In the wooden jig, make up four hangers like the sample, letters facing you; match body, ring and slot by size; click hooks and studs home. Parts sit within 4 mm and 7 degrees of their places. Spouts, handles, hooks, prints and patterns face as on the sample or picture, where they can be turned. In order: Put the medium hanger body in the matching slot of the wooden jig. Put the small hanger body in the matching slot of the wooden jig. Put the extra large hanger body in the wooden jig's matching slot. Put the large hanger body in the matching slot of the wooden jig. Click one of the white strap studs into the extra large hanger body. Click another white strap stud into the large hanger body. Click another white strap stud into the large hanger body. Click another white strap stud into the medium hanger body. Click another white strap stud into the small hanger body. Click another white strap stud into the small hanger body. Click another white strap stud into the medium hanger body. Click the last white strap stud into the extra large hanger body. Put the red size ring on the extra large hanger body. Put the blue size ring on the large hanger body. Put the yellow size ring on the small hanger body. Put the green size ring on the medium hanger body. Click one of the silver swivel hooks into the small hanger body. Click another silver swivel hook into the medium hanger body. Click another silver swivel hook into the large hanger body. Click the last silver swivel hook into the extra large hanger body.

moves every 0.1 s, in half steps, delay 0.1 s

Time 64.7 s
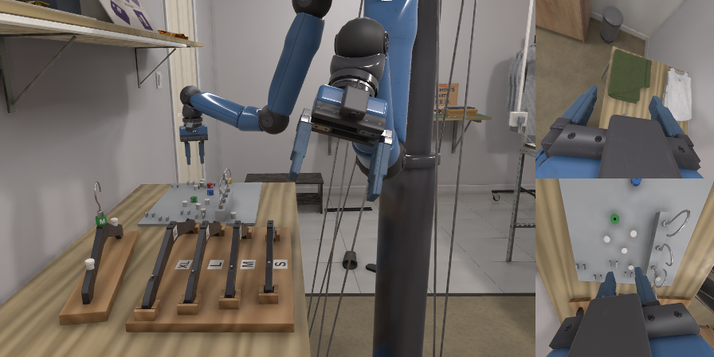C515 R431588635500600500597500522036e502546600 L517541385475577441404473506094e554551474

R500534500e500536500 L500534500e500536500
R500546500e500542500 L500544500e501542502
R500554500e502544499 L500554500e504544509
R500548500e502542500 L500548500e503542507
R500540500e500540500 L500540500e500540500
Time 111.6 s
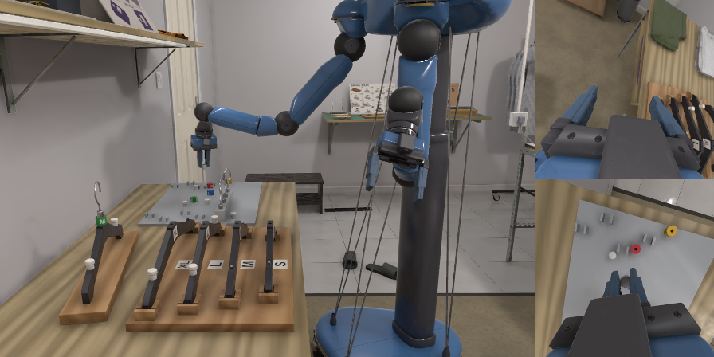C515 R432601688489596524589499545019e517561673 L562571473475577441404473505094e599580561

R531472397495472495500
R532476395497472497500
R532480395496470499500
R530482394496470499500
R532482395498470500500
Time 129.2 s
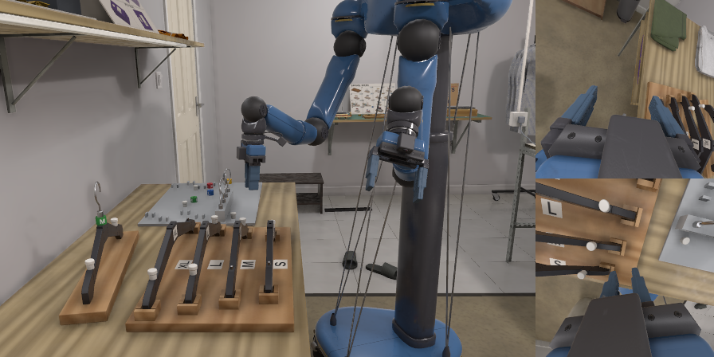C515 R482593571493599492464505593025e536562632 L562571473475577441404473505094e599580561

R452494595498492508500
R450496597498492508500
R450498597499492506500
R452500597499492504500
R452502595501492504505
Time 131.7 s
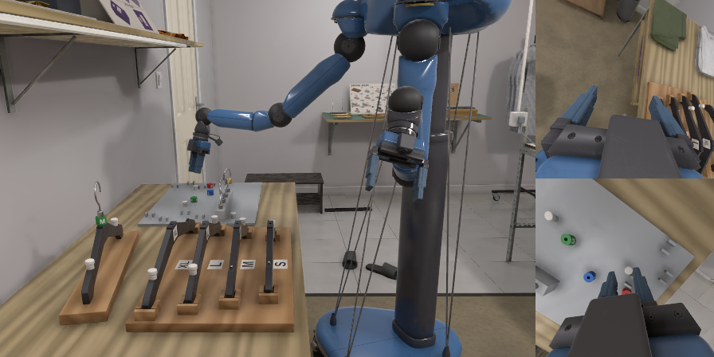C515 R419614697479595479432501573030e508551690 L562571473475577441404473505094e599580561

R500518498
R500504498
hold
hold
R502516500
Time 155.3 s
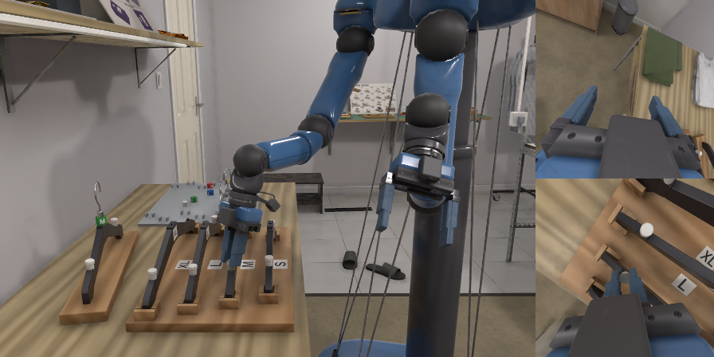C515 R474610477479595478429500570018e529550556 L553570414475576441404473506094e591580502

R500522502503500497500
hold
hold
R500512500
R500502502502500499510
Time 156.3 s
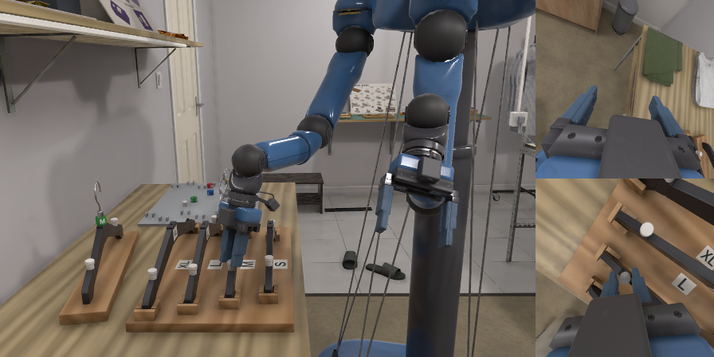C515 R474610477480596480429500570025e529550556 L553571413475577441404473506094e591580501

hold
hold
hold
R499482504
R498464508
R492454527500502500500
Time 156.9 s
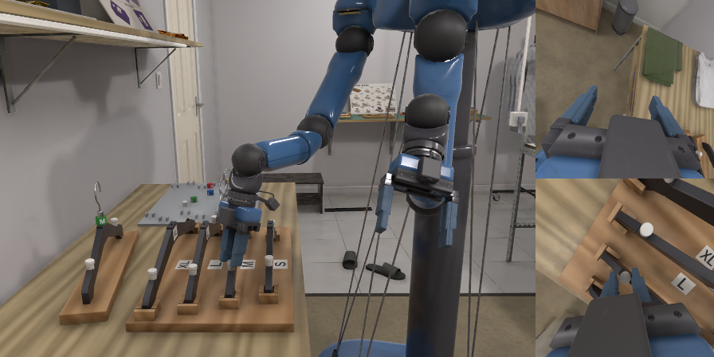C515 R474609477480596480429500570025e529550556 L553571413475577441404473506094e591580501

R484454550500506498500
R475460572500508498500
R469470589500508498500
R467478599501510496500
R466484601503510497500
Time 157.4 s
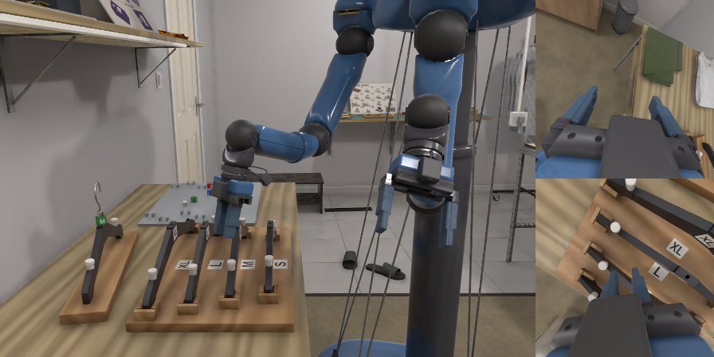C515 R469598492480596481432501574025e529557566 L553571413475577441404473506094e591580501

R466490601503510497500
R466494601503510497500
R466496603501510496500
R466498603500510498500
R464500600502510499500
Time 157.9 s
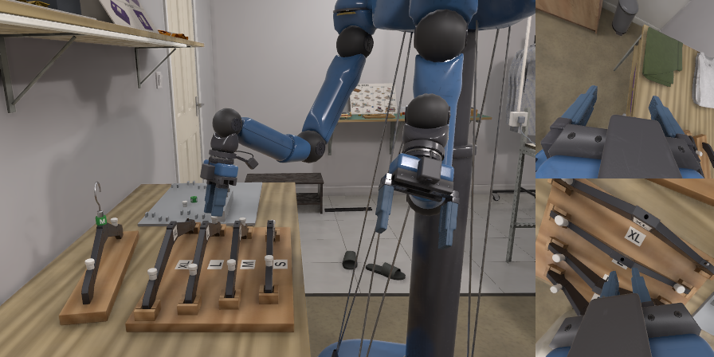C515 R459595520481597483440502580025e527565580 L553571413475577441404473506094e591580501

R464500600503510497500
R466500601503510497500
R466502601502510499510
R466504601502510499500
R466504603502510499500
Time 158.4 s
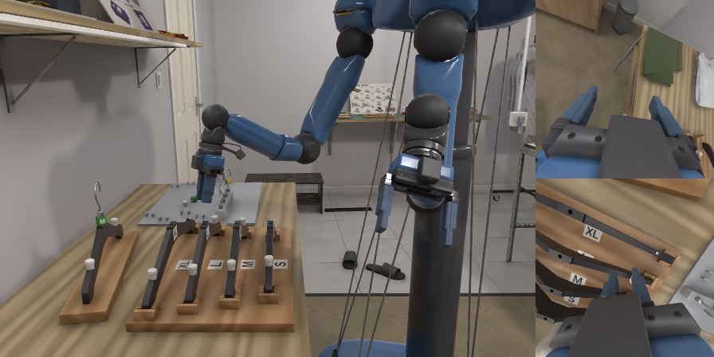C515 R448595551482597487448502586025e525568594 L553571413475577441404473506094e591580501

R466504601502510499500
R466506601503510497500
R466506601503510497500
R466506601502510499500
R466508601502510499500
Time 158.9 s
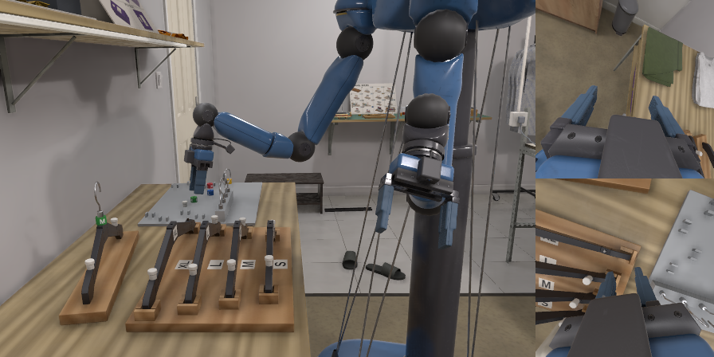C515 R440596577483598490456502590035e521568602 L553571413475577441404473506094e591580501

R466508601502510499500
R466508601502510499500
R466510601502510499500
R467514599502510499500
R467516599502512500500
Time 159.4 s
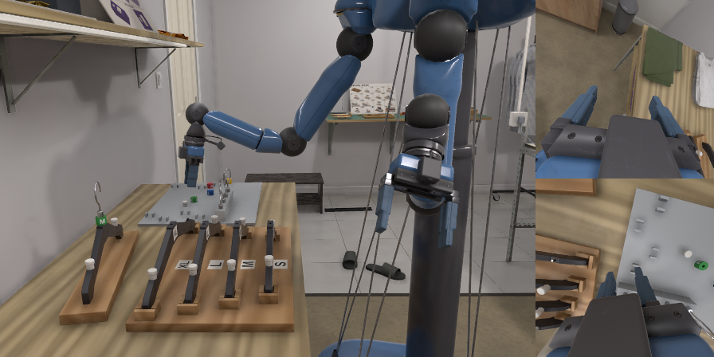C515 R430599605485599493465501594035e516565612 L553571413475577441404473506094e591580501

R467518599502512500500
R467522599502510499500
R467528595502508499500
R472534586502508499500
R478542567502508500500
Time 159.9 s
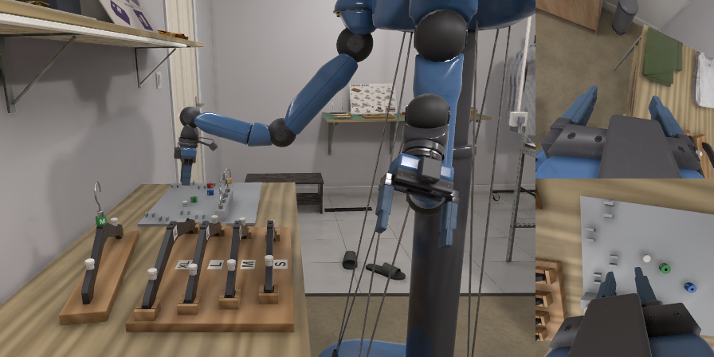C515 R420606635486599496475501597035e506557625 L553571413475577441404473506094e591580501

R486548544
R493542521
R497532505
R500516500
hold
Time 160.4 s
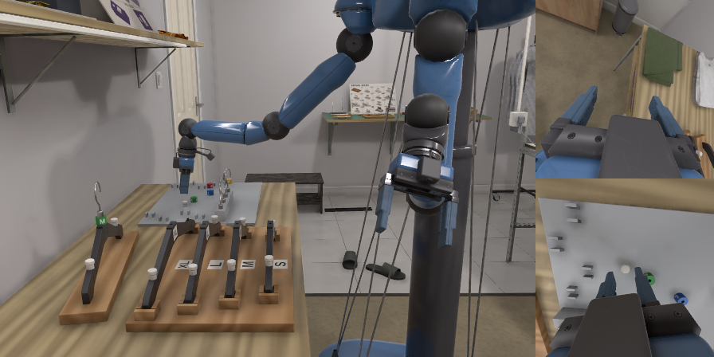C515 R417617643485599496477500597035e504554628 L553571413475577441404473506094e591580501

hold
hold
R500516500
R500532500
R500534500
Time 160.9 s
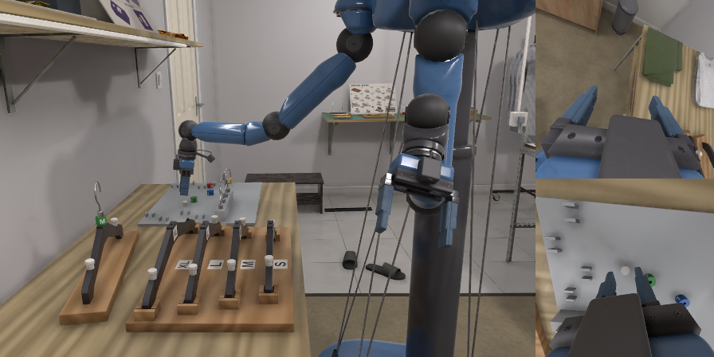C515 R417620643485599497477500597035e504554628 L553571413475577441404473506094e591580501

R500530502
R500526500
R502522500
R502512500
R500502500
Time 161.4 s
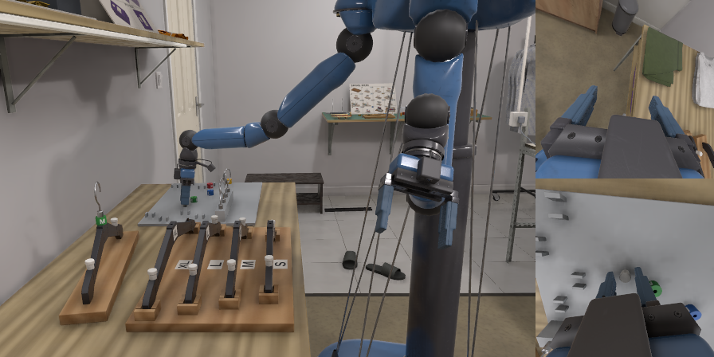C515 R417627643485599497477500597035e503553628 L553571413475577441404473506094e591580501

hold
R500500500500502498464
hold
R500498500500500500500
hold
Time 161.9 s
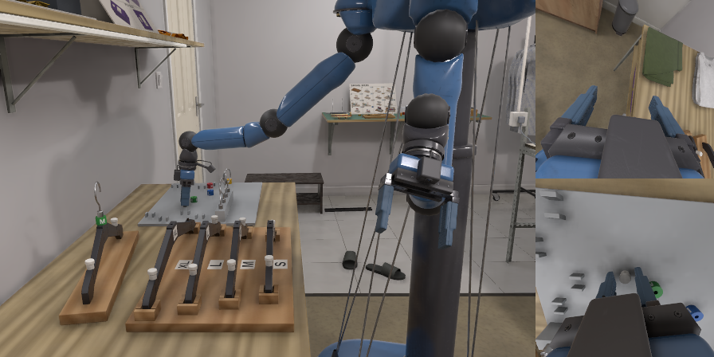C515 R417627643486599497478500598034e502552628 L553571413475577441404473506094e591580501

hold
hold
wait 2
R500482498
R501462494
R505448479
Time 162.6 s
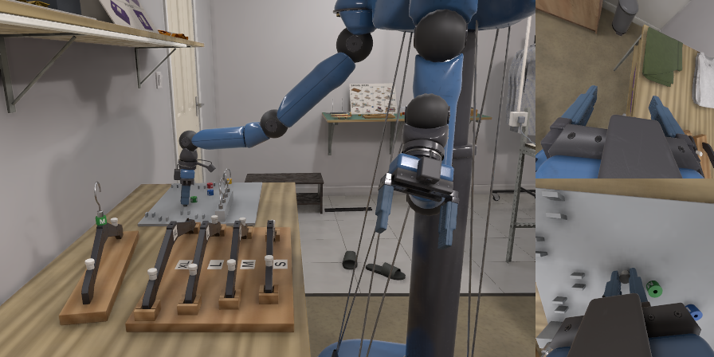C515 R417626643486599497478500598018e503553628 L553571413475577441404473506094e591580501

R510442457
R514442433500498500500
R517446418
R519452408
R520458406
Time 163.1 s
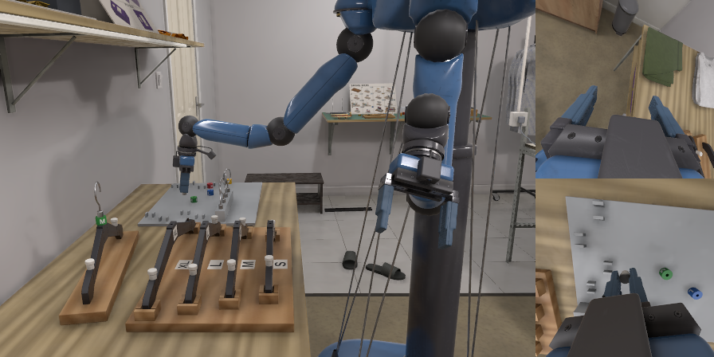C515 R420611629485599497477500597018e508559621 L553571413475577441404473506094e591580501

R520464404498498500500
R521466402
R521470400500498498500
R521472400
R521474400500498500500
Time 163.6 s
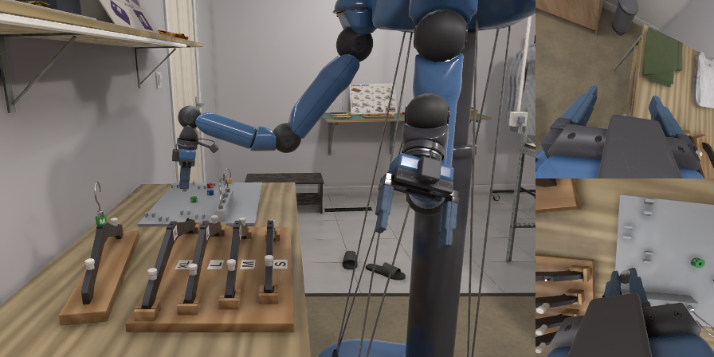C515 R426601603486599497476500597018e512562610 L553571413475577441404473506094e591580501

R521476400
R521480400498498500500
R521484400
R520494406
R518506416500498500500
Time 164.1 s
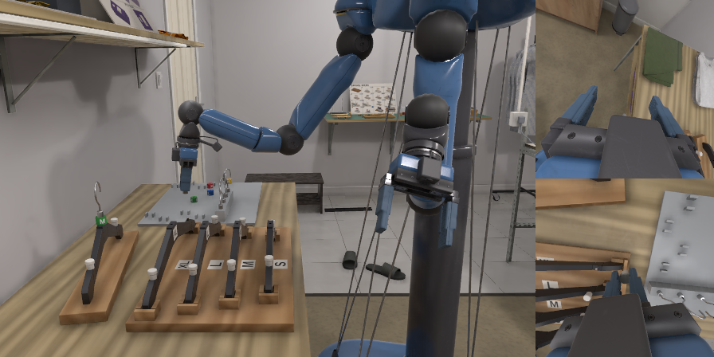C515 R432595575486599496475500597018e513562598 L553571413475577441404473506094e591580501

R513524437
R510538459
R507538481
R501530494
R500516502
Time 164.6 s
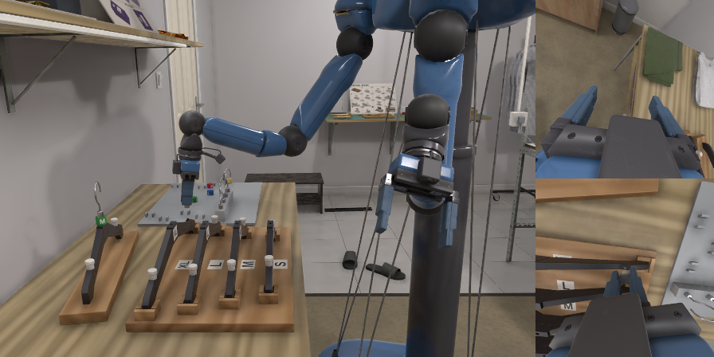C515 R435601559486599497474500597018e515562592 L553571413475577441404473506094e591580501

R500504502
hold
hold
R502510499
R502522499
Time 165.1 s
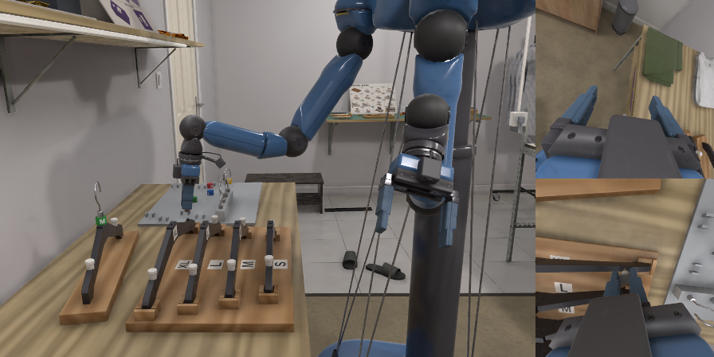C515 R435604559486599496474500597018e516562592 L553571413475577441404473506094e591580501

R502524499
R500518500
R500514500
R500512500
R502508500
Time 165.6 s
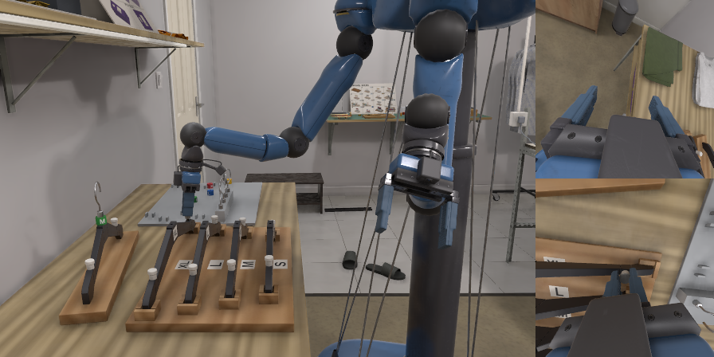C515 R435609559486599496474500597018e516563592 L553571413475577441404473506094e591580501

hold
hold
hold
R500506500
R500514500
R500516500
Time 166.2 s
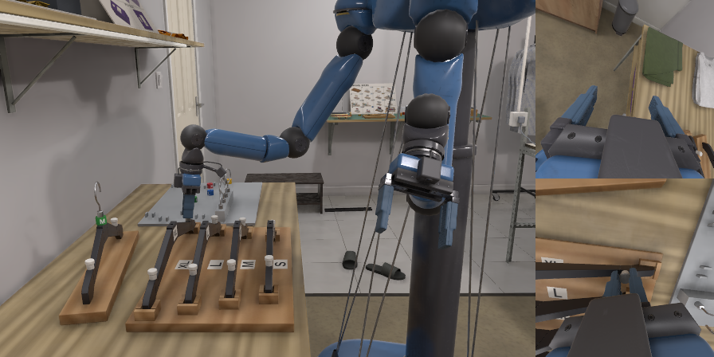C515 R435610559486599496474500597018e517563593 L553571413475577441404473506094e591580501

R502522500
R502524500
hold
hold
R502512500
R502502500500500498510
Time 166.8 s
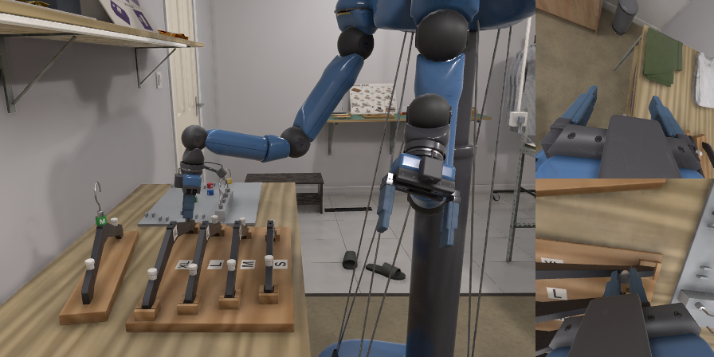C515 R435611559485599496474500597018e517563593 L554571413475577441404473506094e591580502

R500500500500500498507
hold
hold
hold
hold
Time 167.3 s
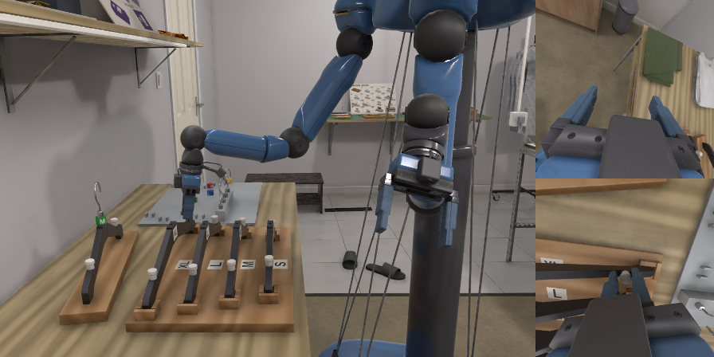C515 R435611559486599496474500597025e517563592 L553571413475577441404473506094e591580501

hold
hold
hold
R501480504
R501462513
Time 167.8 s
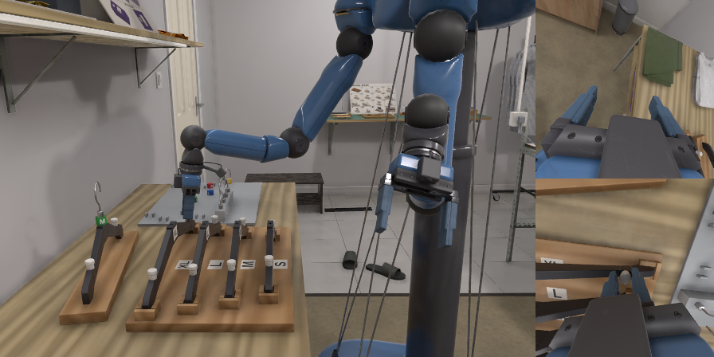C515 R435610559486599496474500597025e517563593 L553571413475577441404473506094e591580501

R500458537500500502500
R499462564499500504500
R498470586499502504500
R497478602499502506500
R497484608499502506500
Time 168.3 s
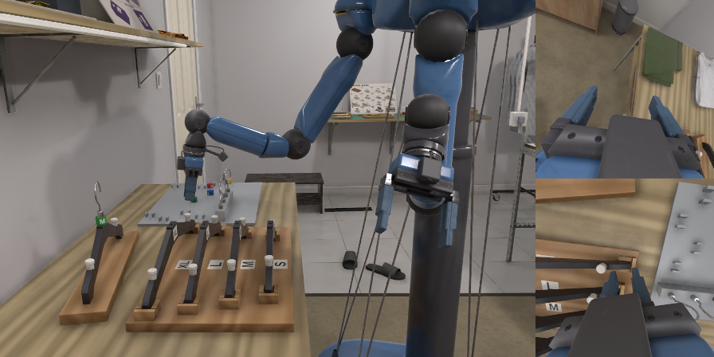C515 R435600578482598495475500597025e519567601 L553571413475577441404473506094e591580501

R499490609499502506500
R499494609499502506500
R497496608501502506500
R497498608501500506500
R497500608499500506500
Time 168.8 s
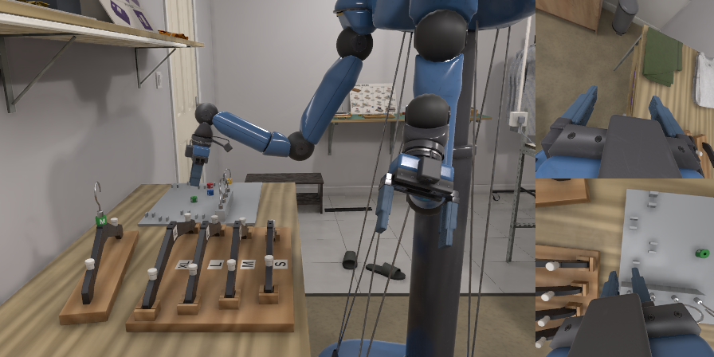C515 R434598605476597494476500597025e523569611 L553571413475577441404473506094e591580501

R497500610499502506500
R497502610501502506515
R499504609501502506500
R499504609499502506500
R497504608499502506500
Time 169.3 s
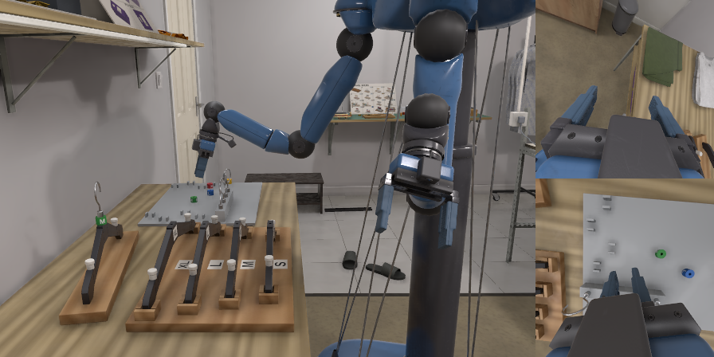C515 R434599636471595493477500597025e524570622 L553571413475577441404473506094e591580501

R497504608499502506500
R497506608498502508500
R497508610500502508500
R499510609501502506500
R499512609499502506500
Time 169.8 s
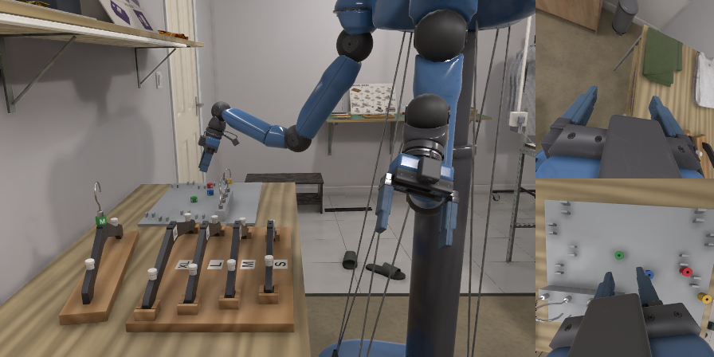C515 R433601666465593492478500598040e523567634 L553571413475577441404473506094e591580501

R497514608499502506500
R498516606499502506500
R499524602501502506500
R498530596501502506500
R499538576
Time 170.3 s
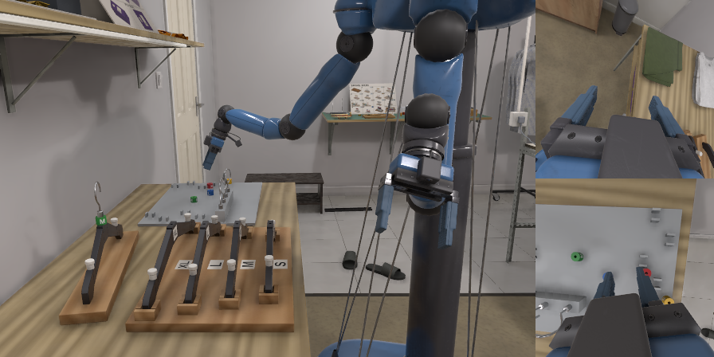C515 R432606696459591491480500598040e519559650 L553571413475577441404473506094e591580501

R500542553499502504500
R500540527
R500532508502500500500
R500518500
hold
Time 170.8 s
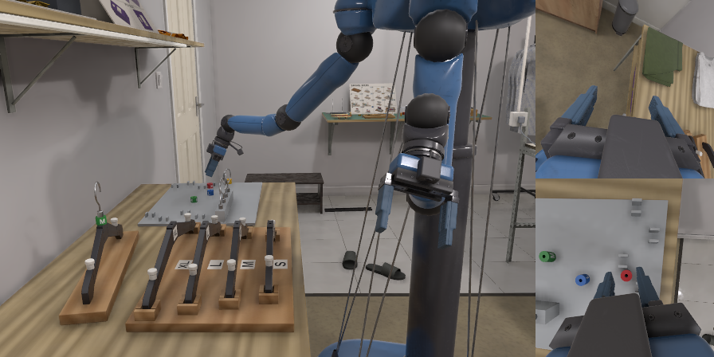C515 R432616706458590491480500598040e516551658 L553571413475577441404473506094e591580501

hold
hold
R500518500500500500495
R500534500
R500534500
